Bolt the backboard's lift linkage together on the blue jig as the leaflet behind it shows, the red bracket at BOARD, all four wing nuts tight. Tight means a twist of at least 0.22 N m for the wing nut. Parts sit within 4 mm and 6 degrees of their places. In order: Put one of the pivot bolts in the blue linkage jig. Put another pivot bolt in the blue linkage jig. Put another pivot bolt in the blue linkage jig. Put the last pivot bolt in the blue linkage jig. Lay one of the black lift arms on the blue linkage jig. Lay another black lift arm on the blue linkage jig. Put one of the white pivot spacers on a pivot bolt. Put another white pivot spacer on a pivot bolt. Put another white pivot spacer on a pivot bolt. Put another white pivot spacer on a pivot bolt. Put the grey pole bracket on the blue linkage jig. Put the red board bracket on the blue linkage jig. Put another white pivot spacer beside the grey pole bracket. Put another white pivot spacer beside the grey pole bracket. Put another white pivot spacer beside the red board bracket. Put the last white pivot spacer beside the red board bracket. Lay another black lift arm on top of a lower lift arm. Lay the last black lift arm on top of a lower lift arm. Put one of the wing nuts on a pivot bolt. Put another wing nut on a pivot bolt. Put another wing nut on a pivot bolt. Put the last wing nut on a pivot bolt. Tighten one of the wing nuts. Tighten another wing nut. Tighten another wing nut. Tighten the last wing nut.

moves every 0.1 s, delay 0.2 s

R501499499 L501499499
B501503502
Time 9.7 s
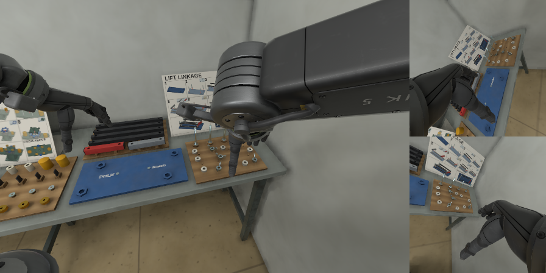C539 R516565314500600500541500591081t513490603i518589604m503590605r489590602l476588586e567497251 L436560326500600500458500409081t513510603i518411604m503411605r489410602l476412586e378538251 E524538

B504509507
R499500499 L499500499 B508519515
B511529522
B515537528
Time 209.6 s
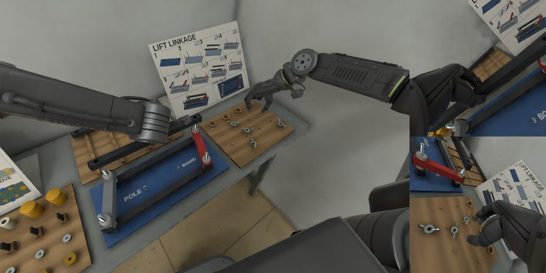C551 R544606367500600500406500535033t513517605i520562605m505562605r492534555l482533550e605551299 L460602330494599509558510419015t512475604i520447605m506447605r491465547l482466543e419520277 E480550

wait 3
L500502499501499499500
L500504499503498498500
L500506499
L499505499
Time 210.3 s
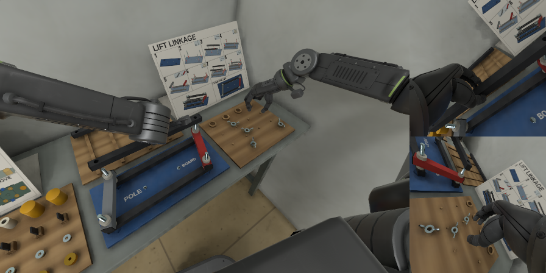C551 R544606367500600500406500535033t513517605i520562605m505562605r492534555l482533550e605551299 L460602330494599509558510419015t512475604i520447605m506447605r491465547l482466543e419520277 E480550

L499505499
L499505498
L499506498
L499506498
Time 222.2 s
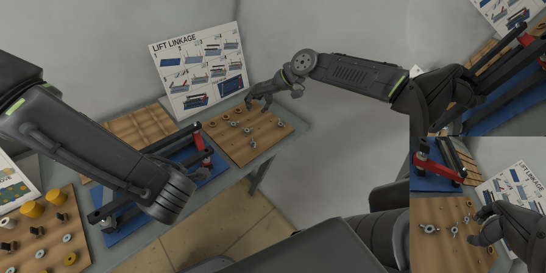C551 R544606367500600500406500535033t513517605i520562605m505562605r492534555l482533550e605551299 L469607300492599511558513420015t513476604i520448605m505448605r492465547l482465543e434514279 E480550

L499512498
L499514499
L500512499
L500507499
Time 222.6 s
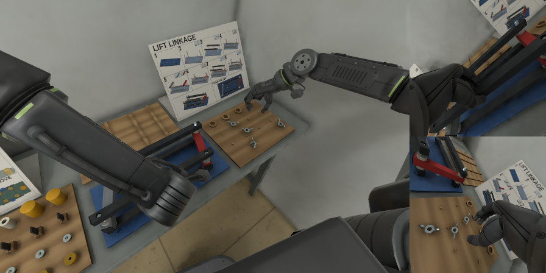C551 R544606367500600500406500535033t513517605i520562605m505562605r492534555l482533550e605551299 L469610300492599511558513420015t513476604i520448605m505448605r492465547l482465543e434515280 E480550

hold
hold
hold
R499492488500497500500t500501500i500499500m500499500 Lt501492498i499504499m500503499
R498489476500492500500 Lt500501500i500501500m500501500
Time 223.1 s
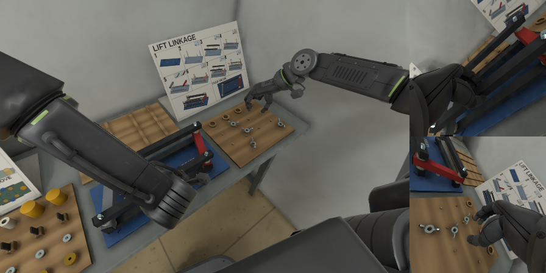C551 R544606367500600500406500535033t513517605i520562605m505562605r492534555l482533550e605551299 L469613301492599511558513420015t513476604i520448605m505448605r492465547l482465543e435518281 E480550

R497501461500487500500 L499498498i500499500m500499500
R497521453500484500500 L499494498t500501500i500498500m500498500
R498537455500483500500 L499477499t500501500i500497500m500497500
R498544465499484500500 L495458501500502500500t500502500i500497500m500497500e487463474
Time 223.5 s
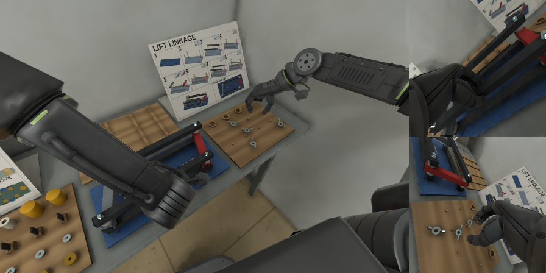C551 R544605361500600500404500528031t513517605i520561605m505561605r492534555l482533550e607551296 L469612300492599511558513420018t513478604i520447606m505447606r492465547l482465543e435518281 E480550

R498540478499487500500 L480445507499507499500t500504500i500496500m500496500e469449455
R499531489500491500500 L462443514498512499500t500503500i500496500m500496500r500500501l500501502e447453442
R499518495 L444450519497515499500t500501500r500501503l501502503e427470435
L433458521496516499500l500502505e418490433
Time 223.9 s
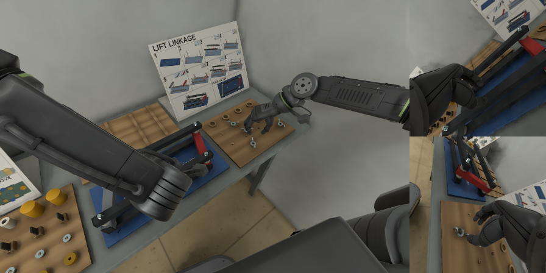C551 R543616350500600500401500512031t513518605i520561605m505561605r492534555l482533550e609554293 L468604301492599511557513419022t512479604i520444606m505444606r492465547l482465543e430508274 E480550

L426466519497517498500r500501505l500500503e410518433
L423472517497517499500r500501504l500500502e408543435
L420478514497517499500r500500504l500500501e415562436
L417482511497516500500r500500502l500500501e432567438
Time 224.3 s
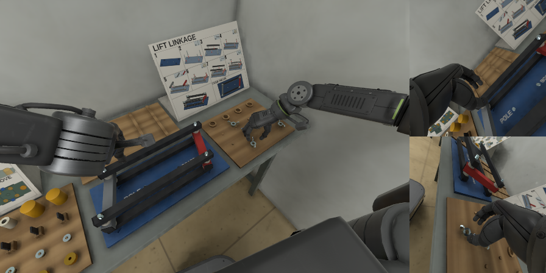C551 R543623348500600500400500506031t513518605i520561605m505561605r492534555l482533550e609555294 L447586309496600507541508409028t512481604i520441606m505440606r492466551l482467547e404502252 E480550

L415486507497516499500r500500502l500500501e450563441
L415489502497516500500l501501502e467550447
L419493498498516500500
L426498494498515500500l500500501
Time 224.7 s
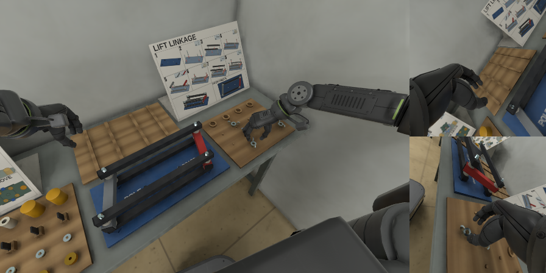C551 R543623348500600500400500506031t513518605i520561605m505561605r492534555l482533550e610555294 L420579313499600504522504403027t512481604i520441606m505440606r492466555l482467548e379523230 E480550

L444506494499511500500
L464511494499508500500
L482510496
hold
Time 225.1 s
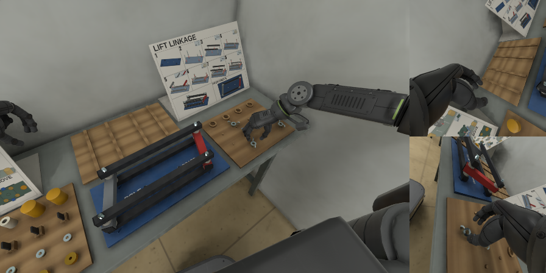C551 R543623348500600500400500506031t513518605i520561605m505561605r492534555l482533550e610555294 L395578313501600501505501400027t512481604i520441606m505440606r492466555l482467550e373535217 E480550

hold
hold
L501500499
hold
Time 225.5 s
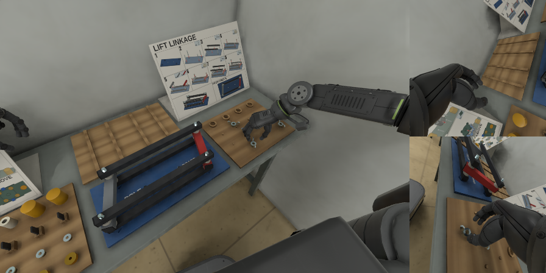C551 R543623348500600500400500506031t513518605i520561605m505561605r492534555l482533550e609555294 L390581312500600500502500400027t512481604i520441606m505440606r492466555l482467550e372537215 E480550

hold
hold
R501500499
L501499499
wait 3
R501506499500498500500
R502513499500497500500
R502517499499497500500
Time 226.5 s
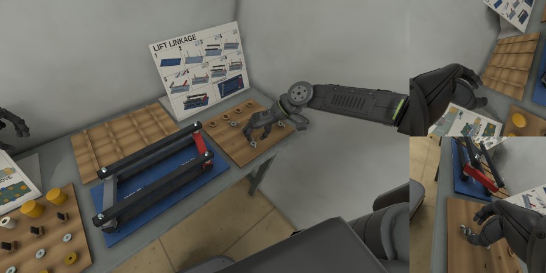C551 R543623348500600500400500506031t513518605i520561605m505561605r492534555l482533550e610555294 L391581312500600500502500400027t512481604i520441606m505440606r492466555l482467550e372537215 E480550

R501517499
R500515499500499500500
R500512499
R500507499
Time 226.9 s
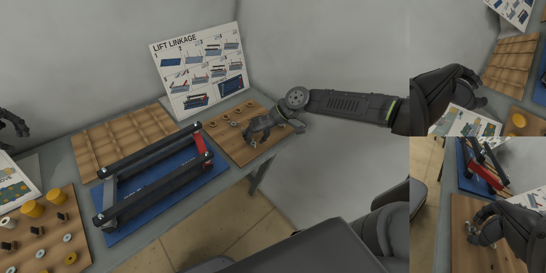C551 R544629348500600499400500503031t513518605i520561605m505561605r492534555l482533550e608556295 L391581312500600500502500400027t512481604i520441606m505440606r492466555l482467550e372537215 E480550

R500503499
hold
hold
hold
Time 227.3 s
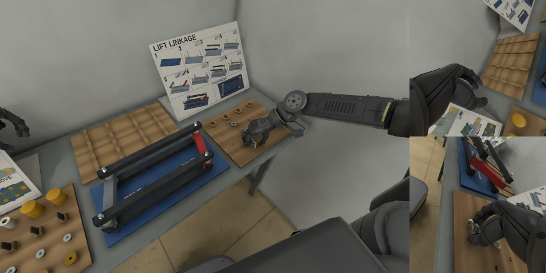C551 R544631348500600500400500502031t513518605i520561605m505561605r492534555l482533550e608557296 L391581312500600500502500400027t512481604i520441606m505440606r492466555l482467550e372537215 E480550

R500500499t500505500i500494500m500495500
hold
Rt500505500i500494500m500495500
Rt500504500i500494500m500495500
Rt500504500i500494500m500495500
Rt500504500i500494500m500495500
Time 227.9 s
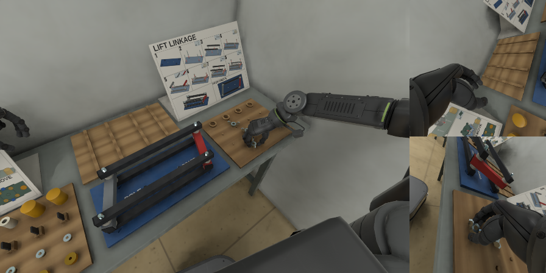C551 R544631348500600500400500502022t513521605i520556606m505557605r492534555l482533550e608557296 L391581312500600500502500400027t512481604i520441606m505440606r492466555l482467550e372537215 E480550

Rt499500500m500494500
Rt500505499i499497499m500498499
Rt501511497i498495498m500496498r500500498l500500499
Rt502518494i498494497m500495496l501500498
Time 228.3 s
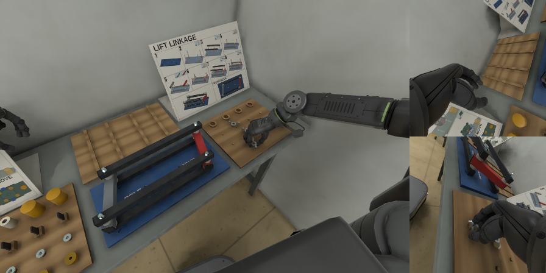C551 R544631348500600500400500502015t513523605i521550606m505552606r492534555l482533550e608557296 L391581312500600500502500400027t512481604i520441606m505440606r492466555l482467550e372537215 E480550

Rm500494497r500500497
Ri499492497m500492497l501500498
R497490498r500500498l500500498 L500500499
R491472496500499500500t501514496r500500498l500500498
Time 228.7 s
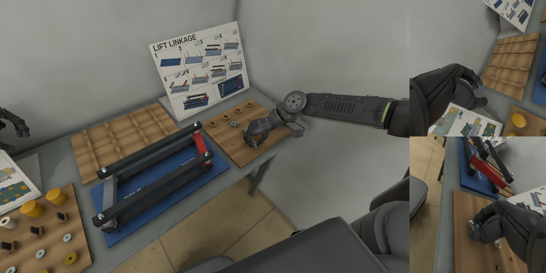C551 R544631348500600500400500502013t513526604i520550605m505552605r492534553l483533548e608557296 L391581312500600500502500400027t512481604i520441606m505440606r492466555l482467550e372537215 E480550

R477458491500497500500
R460452485500496500500r500500498l500500498e495487507 Le500500501
R444454480500495500500e487485516
R435459477500495500500t502516495r500500498l500501498e480484524
